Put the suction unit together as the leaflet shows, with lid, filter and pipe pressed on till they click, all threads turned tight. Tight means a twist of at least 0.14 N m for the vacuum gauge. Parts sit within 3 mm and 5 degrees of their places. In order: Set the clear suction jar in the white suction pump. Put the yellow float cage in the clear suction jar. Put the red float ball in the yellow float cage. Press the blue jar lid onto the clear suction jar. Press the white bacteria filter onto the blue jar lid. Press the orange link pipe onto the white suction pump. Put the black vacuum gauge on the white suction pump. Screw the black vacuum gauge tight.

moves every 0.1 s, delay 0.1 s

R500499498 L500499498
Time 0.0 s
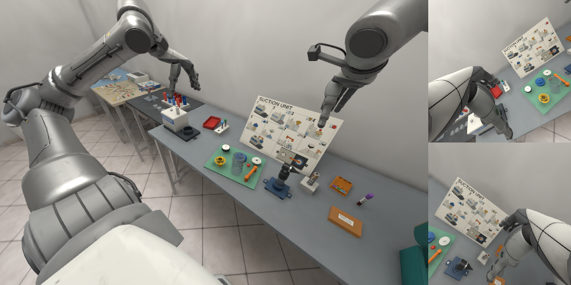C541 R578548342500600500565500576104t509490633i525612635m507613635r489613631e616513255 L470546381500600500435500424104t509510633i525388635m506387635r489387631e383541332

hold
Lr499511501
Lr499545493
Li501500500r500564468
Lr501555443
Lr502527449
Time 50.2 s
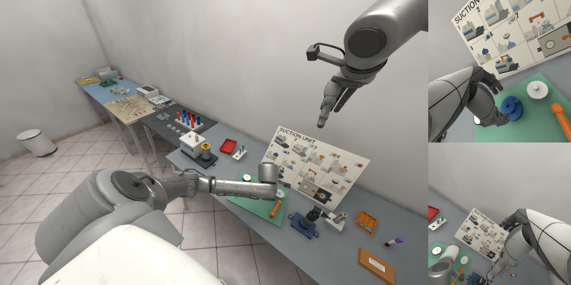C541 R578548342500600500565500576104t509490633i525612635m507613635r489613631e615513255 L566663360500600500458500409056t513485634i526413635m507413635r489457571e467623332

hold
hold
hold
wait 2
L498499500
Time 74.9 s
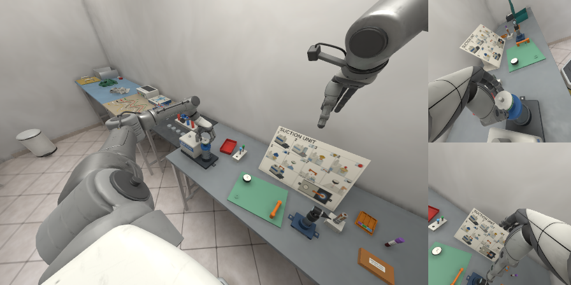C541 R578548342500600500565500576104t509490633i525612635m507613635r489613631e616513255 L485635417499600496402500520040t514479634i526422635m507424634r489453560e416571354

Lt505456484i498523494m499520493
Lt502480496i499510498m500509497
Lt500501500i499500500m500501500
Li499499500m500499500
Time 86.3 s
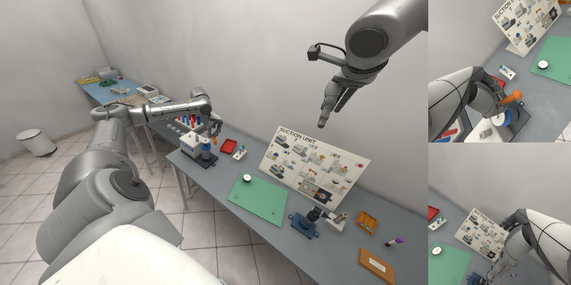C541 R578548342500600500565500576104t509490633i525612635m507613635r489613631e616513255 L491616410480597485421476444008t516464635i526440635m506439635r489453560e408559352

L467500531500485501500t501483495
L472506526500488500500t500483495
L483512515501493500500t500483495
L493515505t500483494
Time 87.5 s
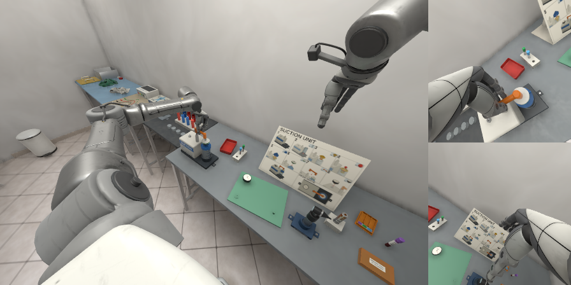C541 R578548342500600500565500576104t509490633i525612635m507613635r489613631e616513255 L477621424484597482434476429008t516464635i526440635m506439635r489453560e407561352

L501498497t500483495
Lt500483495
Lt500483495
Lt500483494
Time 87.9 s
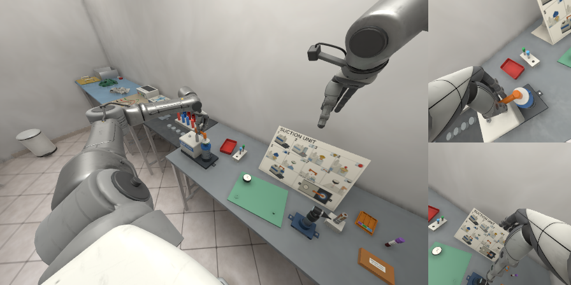C541 R578548342500600500565500576104t509490633i525612635m507613635r489613631e616513255 L477621424484597482434476429008t516464635i526440635m506439635r489453560e407561352

Lt500483494
Lt500483494
Lt500483495
Lt500483495
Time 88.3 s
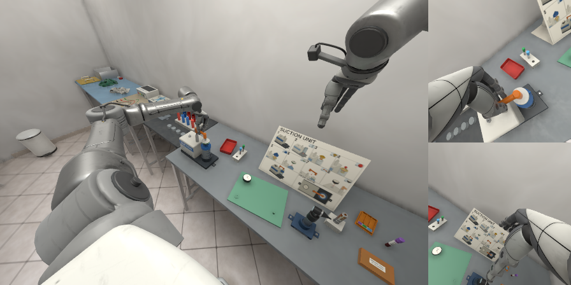C541 R578548342500600500565500576104t509490633i525612635m507613635r489613631e616513255 L477621424484597482434476429008t516464634i526440635m506439635r489453560e407561351

Lt500483495
Lt500483494
Lt500483494
L501499499499498501500t500483494
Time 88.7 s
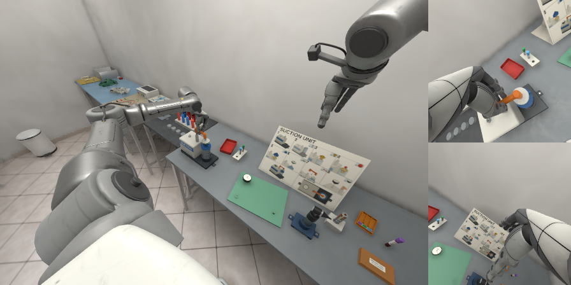C541 R578548342500600500565500576104t509490633i525612635m507613635r489613631e616513255 L477621424484597482434476429008t516464635i526440635m506439635r489453560e407561351

L501501500498494503500t500483494
L501505500498493503500t500483494
L501509499t500483494m500506497
L500510499t500483494
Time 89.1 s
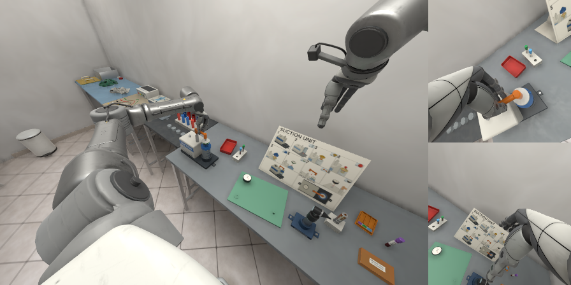C541 R578548342500600500565500576104t509490633i525612635m507613635r489613631e616513255 L478623424482596478440472425008t516464634i526440635m506439635r489453560e410563353

L500508498t500483495
L500504498t500483495
L500501498t500483494
Lt500483494
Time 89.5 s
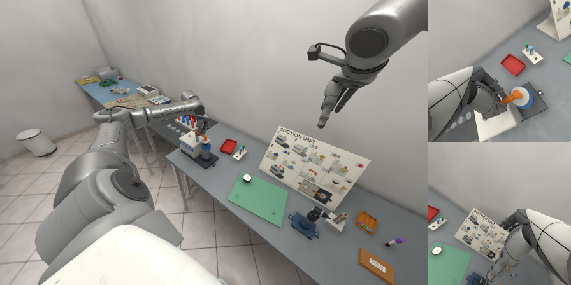C541 R578548342500600500565500576104t509490633i525612635m507613635r489613631e616513255 L478627425482596478440472425008t516464634i526440635m507439635r489453560e410565353

Lt500483494
Lt500483494
Lt501473489i496515494m499511494r500500501
L500499498t504458478i495522489m498519489
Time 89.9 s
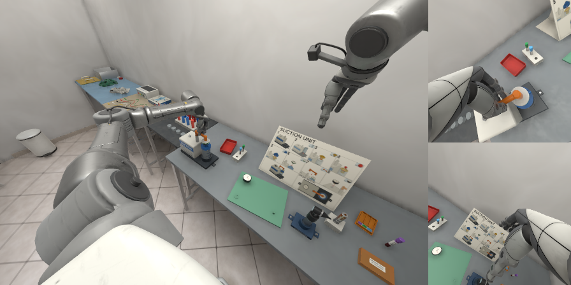C541 R578548342500600500565500576104t509490633i525612635m507613635r489613631e616513255 L478627425482596478440472425008t516464634i526440635m507439635r489453560e410565353

L500501498t505454473i494525487m498521487
L499504498t505454474i495526487m497522488
L499506497t505454473m496521488r500500499
L499508497t505454473
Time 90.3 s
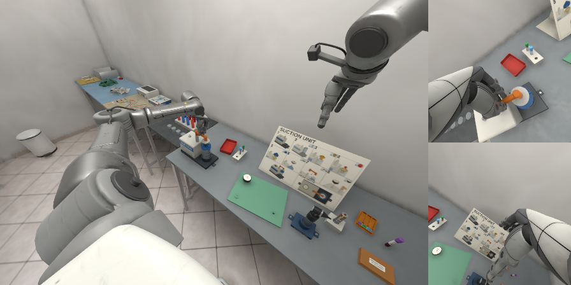C541 R578548342500600500565500576104t509490633i525612635m507613635r489613631e616513255 L478627425483596479440472425006t516463634i526441635m508440634r489453561e410565353

L499511497t505454473
L498514497499500501500t505453473m498522488
L498515496t507452472i494524488m498522487
L498515496t507452472
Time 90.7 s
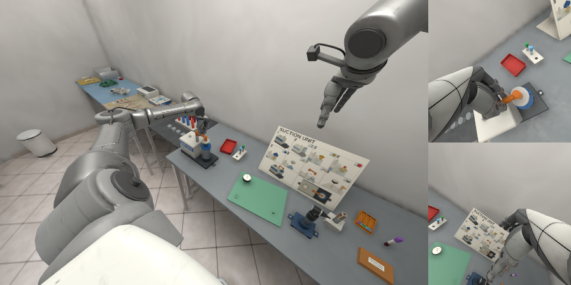C541 R578548343500600500565500576104t509490633i525612635m507613635r489613631e615514257 L478628426482596479440472425006t516464634i526442635m507440634r489453560e410566354

L498512497t507452472
L499505497t507452472
L499502497t507452472
L499502497t507452472
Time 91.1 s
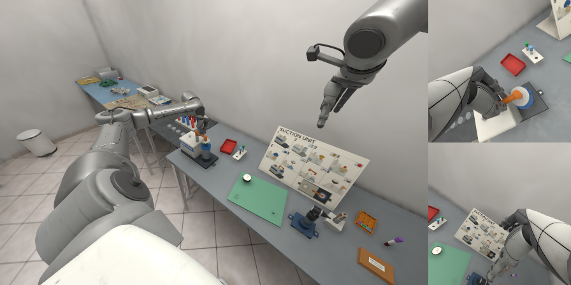C541 R578549343500600500565500576104t509490633i525612635m507613635r489613631e615514256 L478627425482596478440471425006t516463634i526442635m508440634r489453560e411566353

L499502497t507452472
Lt507452472
Lt507453472
L499501497t503471488i497514494m498513493
L499500498t500497499i500501499m500501499
L500499498t500501500i500499500m501500500
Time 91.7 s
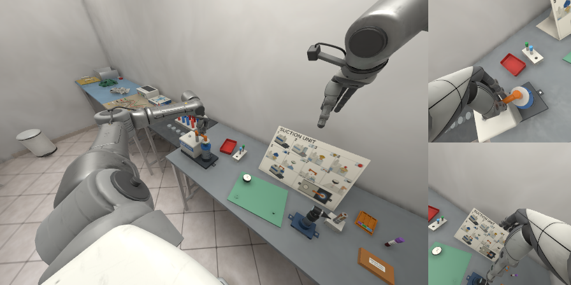C541 R578548342500600500565500576104t509490633i525612635m507613635r489613631e615513255 L478627425482596478440471425007t516463634i526441635m507440635r489453560e410565353

Lm501500500
L499498497t500500499i499499500m500499500
L499497497
L500492498t499503499i500496499m500496499
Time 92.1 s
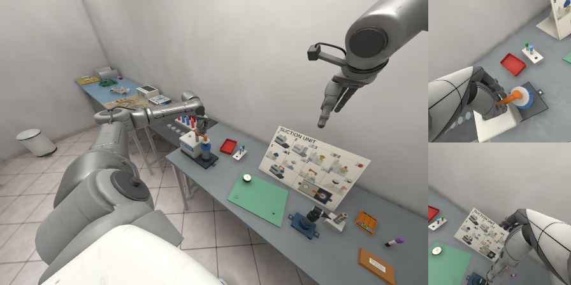C541 R578548342500600500565500576104t509490633i525612635m507613635r489613631e616513255 L478627424482596478440471425011t516465634i526439636m508437635r489453560e410565353

L500483498t499506500i500490499m499492499r500502505
L506476494501500499500t499508501i500487500m499488500
L518476485502499498500t498509501i500487501m499488501r500501506
L529483477503498498500t498510501i500489501m500489501r500501506
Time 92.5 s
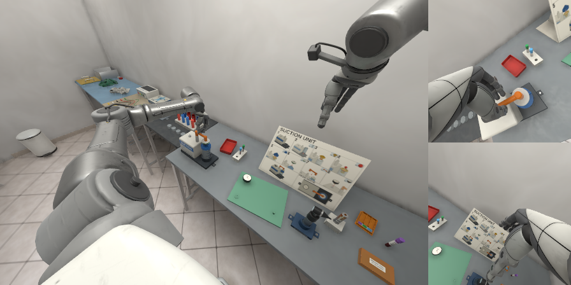C541 R578548342500600500565500576104t509490633i525612635m507613635r489613631e616513255 L480620423483596479440473425027t515471634i526428635m507428635r489455565e409562353

L536496472503498498500t498511500i500490500m500490500r500501505e507506503
L539509470503498498500t498511500i500490500m500489500r500501504e511513504
L539515470504498497500t498511500i500489500m500489500
L538518471504498497500t499508500i500491500m500491500
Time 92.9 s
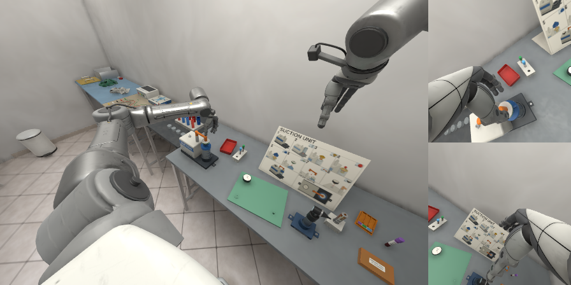C541 R578548342500600500565500576104t509490633i525612635m507613635r489613631e616513255 L496620412486598483442478421053t513484634i526415636m507415635r489456570e412566354

L537521471503498497500m500495500
L536523471503498497500
L535525472503498497500
L534526472504498497500
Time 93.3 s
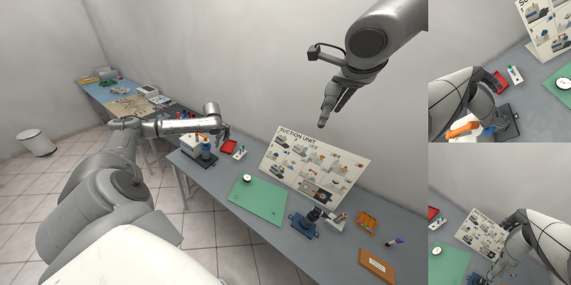C541 R578548342500600500565500576104t509490633i525612635m507613635r489613631e615513255 L512630400491599488444485418066t512490634i526408636m507408635r489456571e419579354

L534526472504498498500
L534526473504498498500
L534525472504498497500
L535525471503498497500
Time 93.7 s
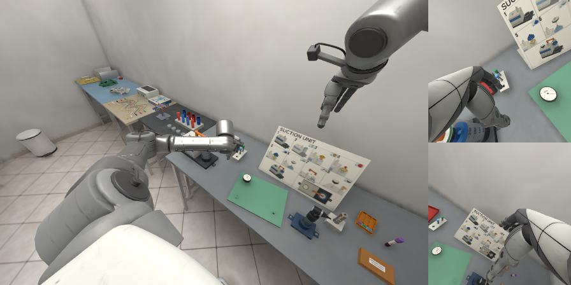C541 R578548342500600500565500576104t509490633i525612635m507613635r489613631e615513255 L527642389495600493446492416066t512490634i526408636m507408635r489456571e430594351

L535525472503498497500e531529491
L532526474504498497500e529527490
L527528478504498498500
L520527484503499498500
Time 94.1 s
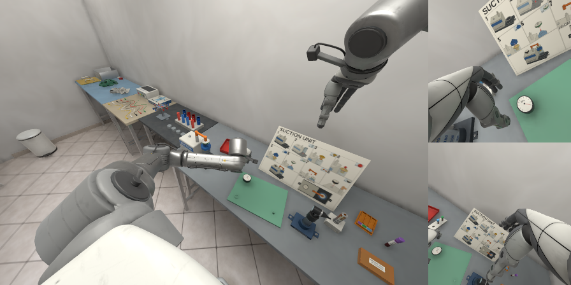C541 R578548342500600500565500576104t509490633i525612635m507613635r489613631e615513255 L542654378499600498449498414066t512490634i526408636m507408635r489456571e441606346

L510523491
L503517495
L500508498
L500503499
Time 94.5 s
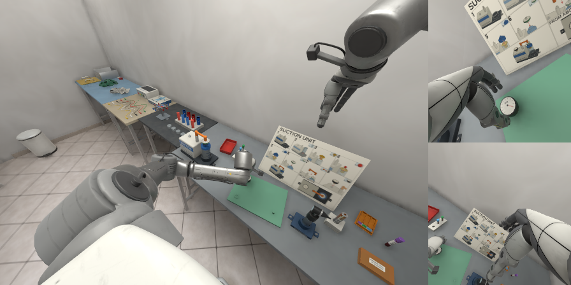C541 R578548342500600500565500576104t509490633i525612635m507613635r489613631e615513255 L546663374500600500450500414066t512490634i526408636m507408635r489456571e444611343

hold
hold
hold
hold
hold
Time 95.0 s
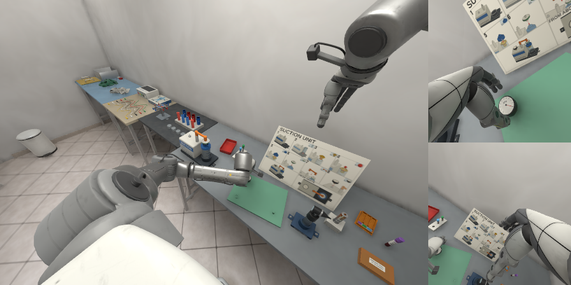C541 R578548342500600500565500576104t509490633i525612635m507613635r489613631e615513255 L546664375500600500450500414066t512490634i526408636m507408635r489456571e444611343

hold
L499499499
hold
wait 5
L500507498t501496500i500503500m500503500
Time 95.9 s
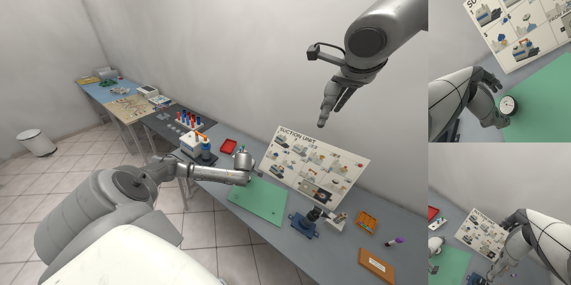C541 R578548342500600500565500576104t509490633i525612635m507613635r489613631e615513255 L546664375500600500450500414066t512490634i526408636m507408635r489456571e444611343

L500515498t501495500i500505500m500505500
L500516499
L500512499t501496500i500505500m500505500
L500506498t501496500i500505500m500505500
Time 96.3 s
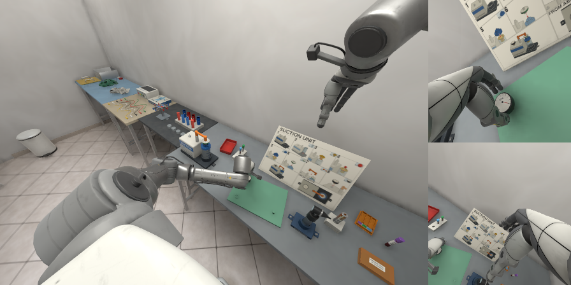C541 R578548342500600500565500576104t509490633i525612635m507613635r489613631e615513255 L546671375500600500450500414056t513485634i526413636m507413635r489456571e444614340

Li500505500m500505500
Lt501496500i500505500m500505500
Lt500501500i500505500m500505500
Lt500501500i500505500m500505500
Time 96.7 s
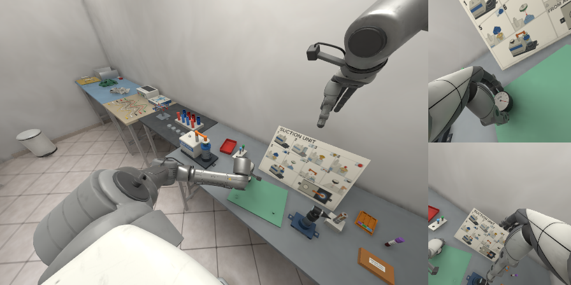C541 R578548342500600500565500576104t509490633i525612635m507613635r489613631e615513255 L546671375500600500450500414047t513483634i526419636m507419635r489456571e444614340

Li500505500m500505500
Li500506500m500505500
Li500503500m500505500
Lt501493499m500501499
Lt501483498i499506498m500505498r500500498
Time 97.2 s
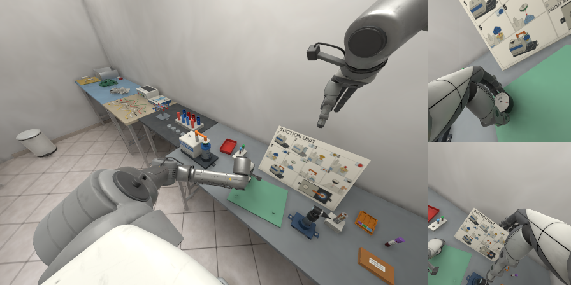C541 R578548342500600500565500576104t509490633i525612635m507613635r489613631e615513255 L546671375500600500450500414045t513485634i526424636m507424636r489456571e444614340

L500497498t502475495i498510497m499509496r500500497
L500487499500499500500t502476495i498511497m499510496r500500497
L498474501500497500500t502476495i498513497m499512496r500500497e501489509
L490464510500492500500t502476495i499514497r500500497e498485512
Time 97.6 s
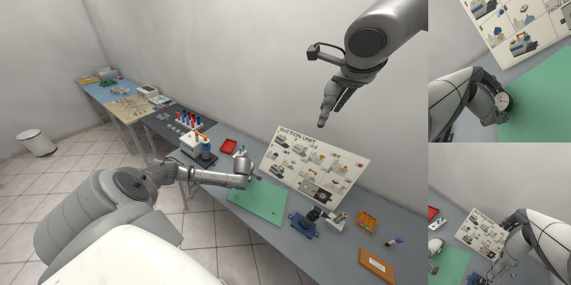C541 R578548342500600500565500576104t509490633i525612635m507613635r489613631e615513255 L546668375500600500451500413042t513482634i525423635m506424635r489456568e444612342

L481459520500487500500t501476496r500500497e495485512
L474462527500484501500t501476495r500499497e493485511
L471465531500483501500t501476495m500511497r500499497e492484510
L469468533500483500500t501475495i498512497r500499497e491484510
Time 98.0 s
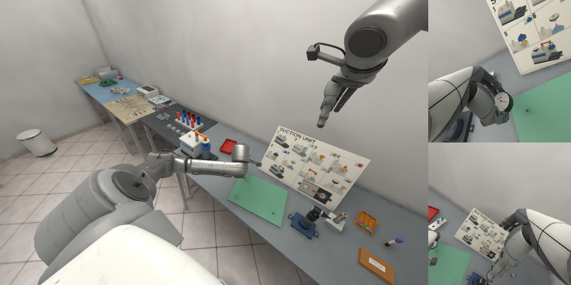C541 R578548342500600500565500576104t509490633i525612635m507613635r489613631e615513255 L537652385500600500469500405042t513482634i526424635m506424635r489456564e439605346

L468470534500484500500t501475495r500499497
L467471534500484501500t501475495
L467472534501484501500t501476495i499513497r500499499
L466473533501484501500t501476495r500499499
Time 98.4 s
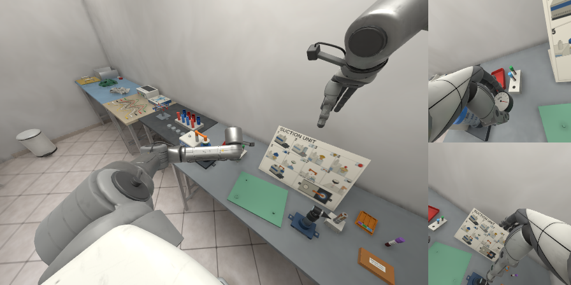C541 R578548342500600500565500576104t509490633i525612635m507613635r489613631e615513255 L523639400501600499493499400042t513482634i525424635m507424635r489455561e434599350

L465474533500483501500t501475495e495483508
L465475533500483501500t501475495e496482508
L464476533501484501500t501475495e496484507
L462477532501484501500t501475495e496485507
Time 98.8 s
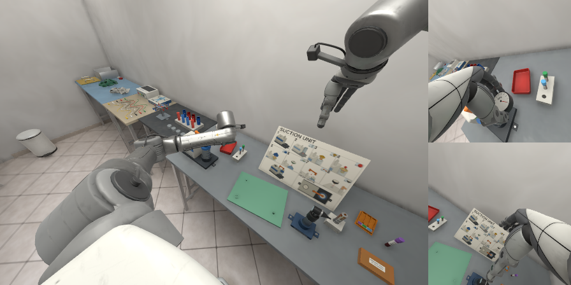C541 R578549342500600500565500576104t509490633i525612635m507613635r489613631e615513255 L507629415500600499518499402042t513482634i526424635m507424635r489454560e431592352

L461479531501484500500t501475495e497486506
L459481530501484500500t501475495e497487505
L457485528500484501500t501476495e497488504
L454490525501484501500t501476495e495490503
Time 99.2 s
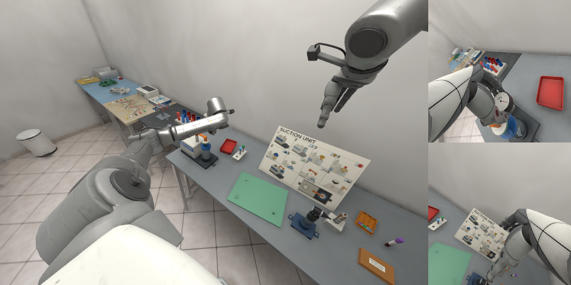C541 R578548342500600500565500576104t509490633i525612635m507613635r489613631e615513255 L490621430500600500542499409042t513482634i526424635m507424635r489454560e428586354

L452495523501484501500t501475495e494492501
L450502519501484501500t501475495e493494500
L451509515501484500500t501475495
L456518510501484500500t501476495
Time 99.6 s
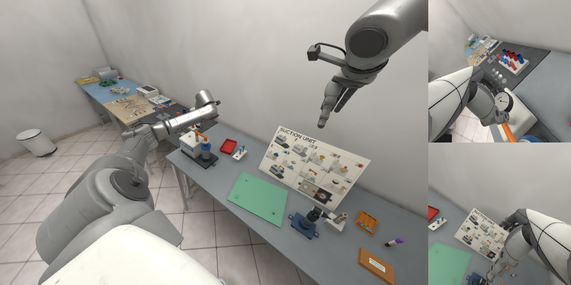C541 R578548342500600500565500576104t509490633i525612635m507613635r489613631e615513255 L468621440500600500563500422042t513482634i526424635m507424635r489454560e423583354

L464523506500486501500t500476495
L479524502500492501500t500475495
L492520499t500475495
L499512497t500475495
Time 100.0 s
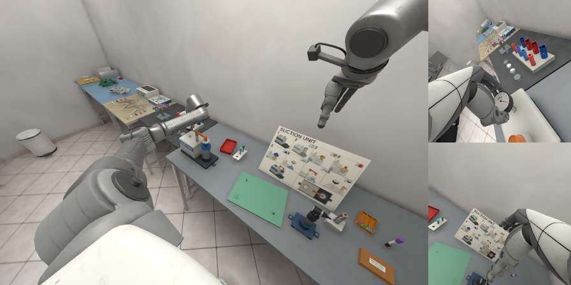C541 R578548342500600500565500576104t509490633i525612635m507613635r489613631e616513255 L455631443500600499575499434042t513482634i526424635m507424635r489454560e423587352

L500505497t500476495
Lt500476495
Lt500475495
Lt500475495
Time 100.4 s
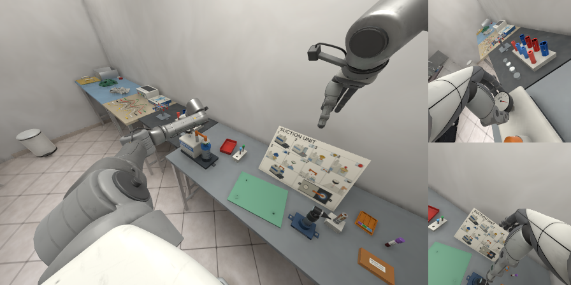C541 R578548342500600500565500576104t509490633i525612635m507613635r489613631e616513255 L455633443500600500575500433042t513482634i526424635m507424635r489454560e423587352

Lt500475495
Lt500476495
Lt500476495
L501498498t500475495
Lt500475495
Lt500475495
L500498498t500476495
Lt500476495
Lt500476495
Lt500475495
Lt500475495
Lt500475495
Lt500476495
Lt500476495
Lt500476495
L499500497t500475495
L499504496t500475495
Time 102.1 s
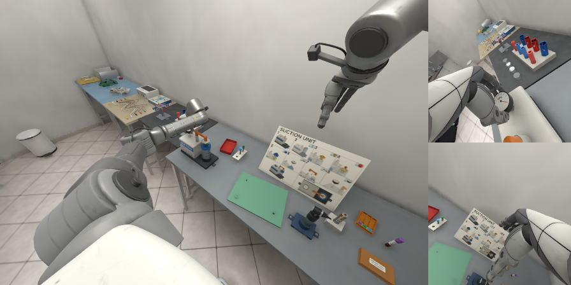C541 R578548342500600500565500576104t509490633i525612635m507613635r489613631e616513255 L455634443500600500575500433042t513482634i526424635m507424635r489454560e423588351

L499508497t500476495
L500510498t500476495
L500508499t499476495
L500504498501503500500t499476495
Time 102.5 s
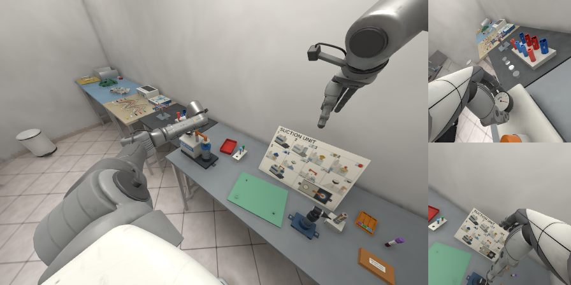C541 R578548342500600500565500576104t509490633i525612635m507613635r489613631e616513255 L455638443500600499574500433042t513482634i526424635m507424635r489454560e423590351

L500501498501511500500t499475495
L500499498500517500500t499475495
L500499498500519500500t499475495e484493496
L500499498500519500500t499476495i498513497
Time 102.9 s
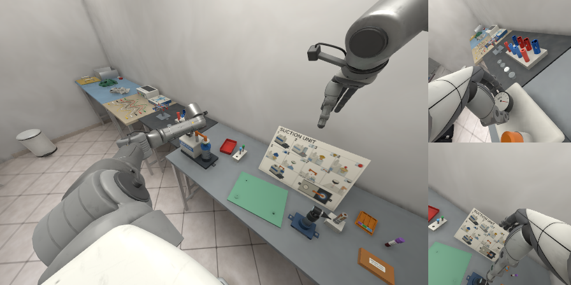C541 R578548342500600500565500576104t509490633i525612635m507613635r489613631e616513255 L455639443499600500561500421042t513482634i526424635m507424635r489454560e417588349

L500499498500520500500t499476495
L500499498500520499500t499476495
L500500498500519499500t499476495
L500499498500515500500t499476495
